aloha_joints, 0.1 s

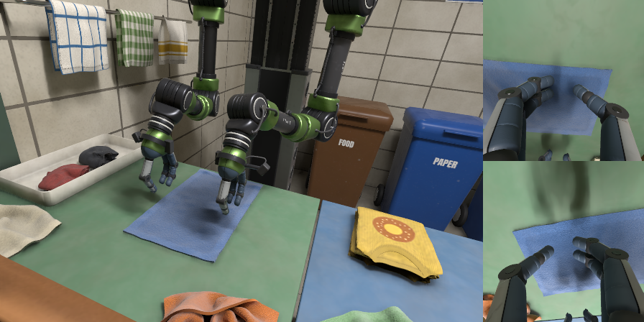R joints -14 -3 115 -12 -74 -162, 488 -142 890, 0 0 -100, -100 8 0, 28, tips 0 -23 145, 12 22 146, -12 22 147. L joints -25 0 111 -16 -75 -156, 486 63 889, -1 0 -100, 100 0 -1, 29, tips 0 23 145, 12 -22 146, -12 -22 146. Torso joints 656. Base. Camera 1011 264 1273, -86 -29 -43, -36 93 8
[-0.440, -0.001, 1.945, -0.283, -1.309, -2.723, 0.23, 0.000, 0.023, 0.145, 0.012, -0.022, 0.146, -0.012, -0.022, 0.146, -0.248, -0.059, 2.011, -0.218, -1.290, -2.826, 0.23, 0.000, -0.023, 0.145, 0.012, 0.022, 0.146, -0.012, 0.022, 0.147, 0.656, 0.000, 0.000, 0.000]

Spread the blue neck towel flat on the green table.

[-0.381, 0.120, 1.754, -0.249, -1.217, -2.767, 0.23, 0.000, 0.023, 0.145, 0.012, -0.023, 0.146, -0.012, -0.022, 0.146, -0.199, 0.074, 1.813, -0.176, -1.206, -2.885, 0.23, 0.000, -0.024, 0.145, 0.012, 0.023, 0.146, -0.012, 0.022, 0.147, 0.656, 0.000, 0.000, 0.000]
